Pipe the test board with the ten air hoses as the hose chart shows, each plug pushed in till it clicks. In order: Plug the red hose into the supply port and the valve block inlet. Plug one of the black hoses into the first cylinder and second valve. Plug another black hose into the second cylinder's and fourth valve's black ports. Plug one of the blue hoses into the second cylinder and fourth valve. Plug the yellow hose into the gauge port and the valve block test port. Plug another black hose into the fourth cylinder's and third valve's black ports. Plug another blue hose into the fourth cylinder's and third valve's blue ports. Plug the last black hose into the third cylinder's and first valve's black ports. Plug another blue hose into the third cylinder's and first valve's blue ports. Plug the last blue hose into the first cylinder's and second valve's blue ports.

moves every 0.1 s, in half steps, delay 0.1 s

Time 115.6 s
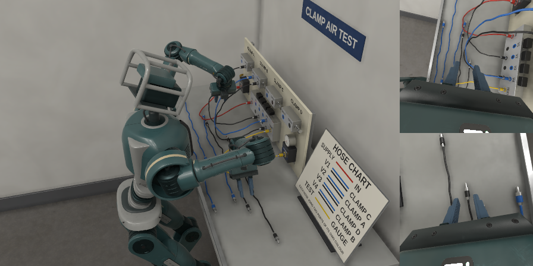C535 R540793552513586451403501474033e544707516 L515740658490587549598500521032e465688681

R499500498
L500500500500500500500
hold
R502506496500502500500
R505518491500504500500
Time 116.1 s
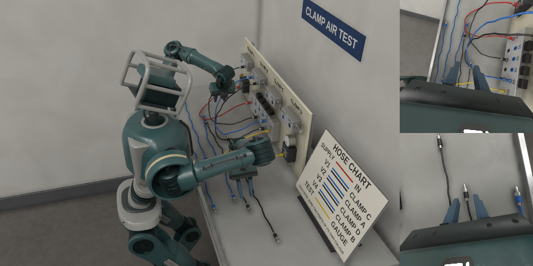C535 R539793552513586451403500475033e544707515 L515740658489587549598500522032e465687681

R506530485501506502500
R508536481500506500500
R506536482500504500500
R503532490500502500500
R500526497
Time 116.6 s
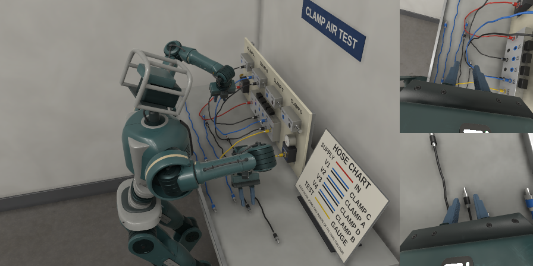C535 R541802547510586451402500480033e545712513 L515740658489587549598500522032e465687681

R499520498
R500512497
hold
hold
R502502499
R503500500501500502468
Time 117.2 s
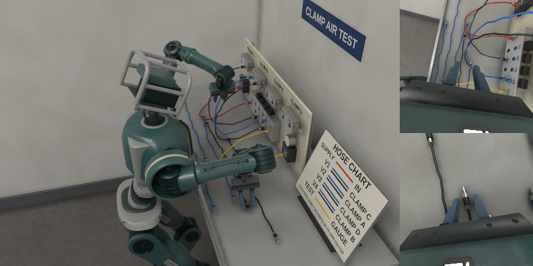C535 R541805547511586451402501480032e546714514 L514740658489587549598500522032e465687681

R503498500
hold
hold
hold
hold
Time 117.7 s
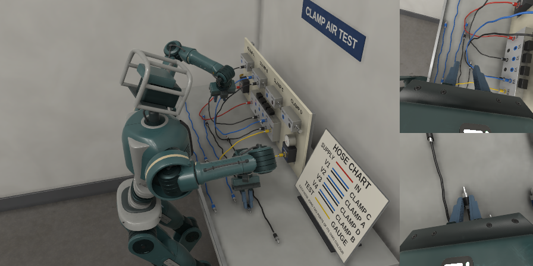C535 R541805547510587451402500480014e546714513 L515740658489587549598500522032e465687681

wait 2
R500488497
R501476492 L500504500
R504468476 L500516497
R509466460 L502534493
R514476436e492468441 L502562486
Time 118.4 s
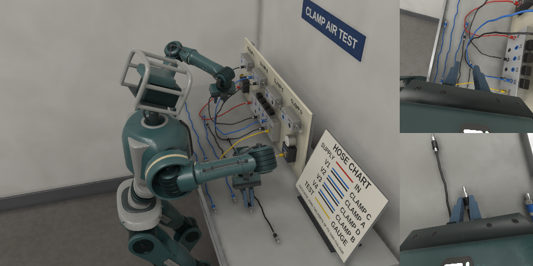C535 R542799544510587451402500480014e545711510 L515742658489587549598500522032e465688681

R515488415e490478422 L502588480
R517496405498498501500e488510397 L503600478
R519498404e483532384 L503602478
R517498405e473528387 L503600478
R519498407e462526390 L502600476
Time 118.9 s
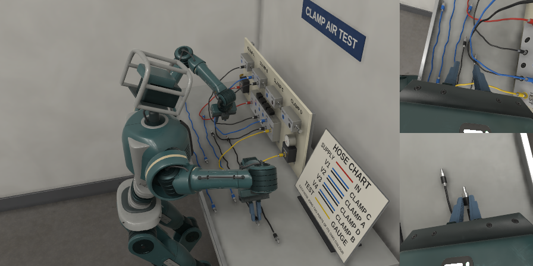C535 R547796520510587451402500479014e542710485 L516767653488586549597500523032e475694680

R519498407499498498500e453522397 L502602476e554554491
R518498410e445524403 L503598478e549564495
R515498428500498500500e452520426 L502578483499502498500
R511500449 L501554489
R506498475 L501526494
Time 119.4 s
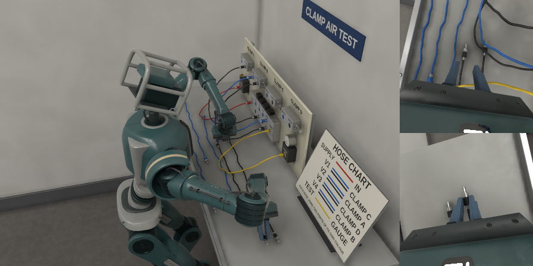C535 R552796496511587452403500478014e530716458 L516792647489586549598500522032e489707677

hold
L500500500
R500500500
L498502501500500500497
L496512511e490518513
L492522519e481534525
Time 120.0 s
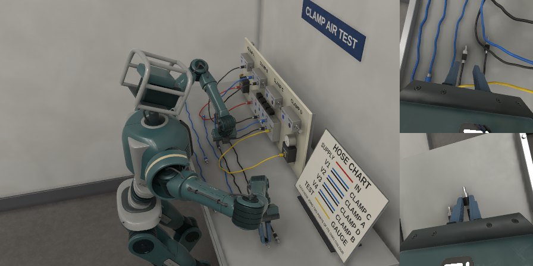C535 R552796494511587451403500478014e528716456 L516794647489587549598500522032e491709676

L490532526e480534523
L488538527e480534520
L492536519e485534517
L497528510e495528506
L500522503
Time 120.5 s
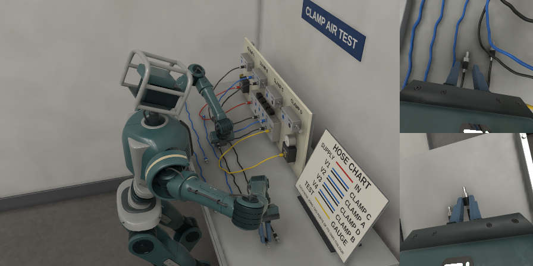C535 R552796494511587451403500478014e528716456 L513802653489587549598500522029e486718682

L500518503
hold
hold
hold
L498504501
L499500498500500500471
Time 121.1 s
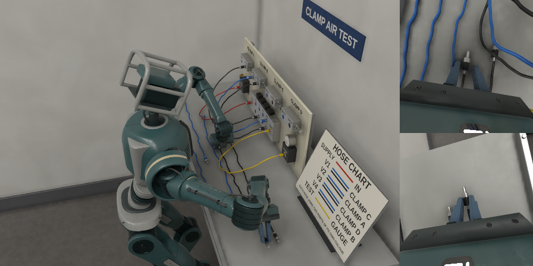C535 R552796494511587451403500478014e528717456 L513805653489586549598500522029e486721682

hold
hold
hold
L500498500
hold
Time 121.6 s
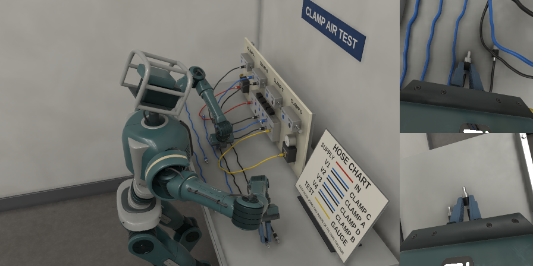C535 R552796494511587451403500478014e528717456 L513805653489586549598500522014e486721682

hold
hold
R498496507 L501486494
R495490514 L502468486
R493482523 L503448475
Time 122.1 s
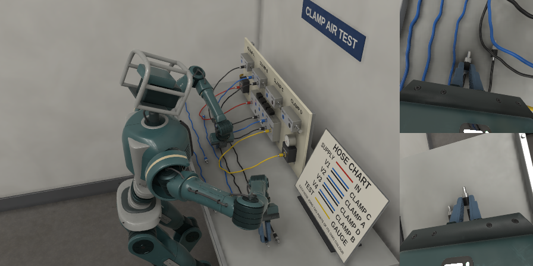C535 R552795495511587451402500478014e528717456 L513803652489586549598500522013e486720682

R484478525 L499438470
R461478515 L478446472
R440476504 L457458478
R442468507500494500500 L457454488500506500500
R459456519500486500500e499474506 L473444498498512501500
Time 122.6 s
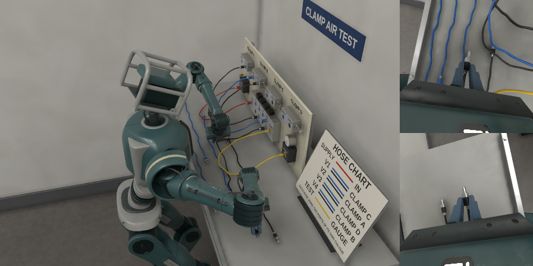C535 R542789499512587451403500477014e528715457 L508789645490586549598500521013e486714681

R486440541500478500500e512460529 L499426511498520501500
R510428558500474500500 L520410520500526500500
R520422568498470501500 L529404521501530502500
R523420568498470501500 L532402521501530502500e457456506
R523422568500470500500e506436553 L532402521503530500500e453446501
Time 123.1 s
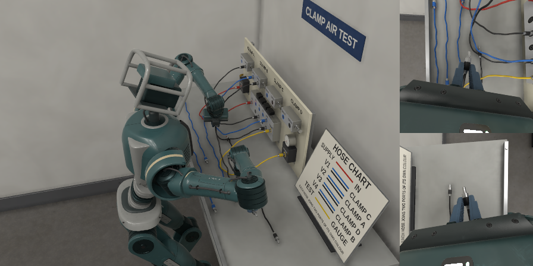C535 R541770514523586455411500455014e531704464 L510766649501587549600500498013e475705685

R521424570500470500500e498428552 L532402521502530499500e454456500
R521424570500468497500e495442549 L532404521500530500500
R523430571502468499500e498460542 L532412521500530500500
R522450574500468500500e505474549 L532438521502532499500e479504509
R523472578500466500500e512484554 L534464521502534499500
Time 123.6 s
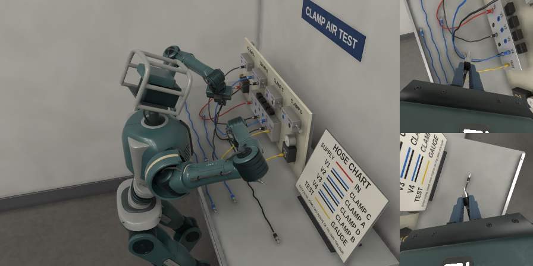C535 R547750533536586464428501431014e531689478 L519740654516587547595499469013e463695686

R524490583500464500500 L536486523501536502500
R525498584502464499500 L537496522500536500500
R524500586502464499500 L537500522500536500500
R522500584502462499500 L536504523500536500500
R522496584502462499500 L536518520500538500500
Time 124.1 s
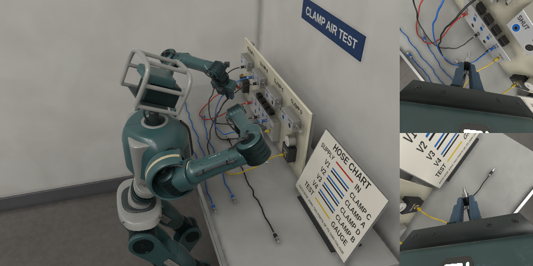C535 R553747556546586477455500410014e535687494 L529737661531586539579499439013e458700689

R524490586502464499500 L536536520500538500500
R522484587499464498500e501496550 L534560521500536500500
R522478587499462498500e498496547 L534578521499536498500
R522476587502462499500e500502543 L533584520499538498500
R522478587502462499500e500504543 L533584520500538500500
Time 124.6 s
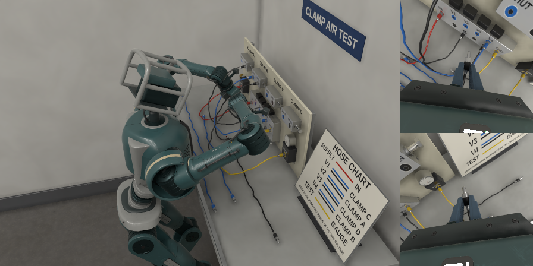C535 R559743580552586494490500401014e537688508 L539752667543586526553499415013e453710693

R521478585502462499500 L535586519502538499500
R521478582502466499500 L535586519499536498500
R527486568500472500500 L534580517499528498500
R534498550500480500500 L535574513500518500500e522504498
R542510528 L540568509500510500500
